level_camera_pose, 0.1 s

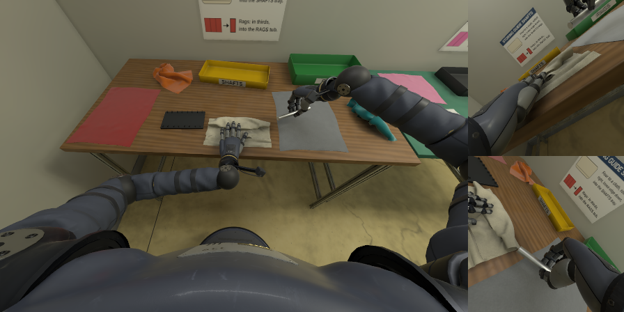R 236 427 466, -2 100 5, -45 -5 89, 9, tips 15 37 123, 20 62 125, 4 62 124, -13 61 122, -28 61 109. L 5 545 376, 3 88 48, -4 48 -87, 29, tips 56 -104 74, 27 -144 96, 4 -153 101, -18 -145 97, -40 -123 85. Base. Head 3 58. Camera 1352, 0 85 53, 100 0 0
R559607367498600505455495589009t500500500i500500500m500500500r500500500l500500500 L501636344503588548496548413029t500500500i500500500m500500500r500500500l500500500 B500500500 E500500

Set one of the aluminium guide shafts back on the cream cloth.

R559607367498600505455495589000t502524489i500482493m501491496r500499500 L501636345503588548496548412029t500501500i500501501
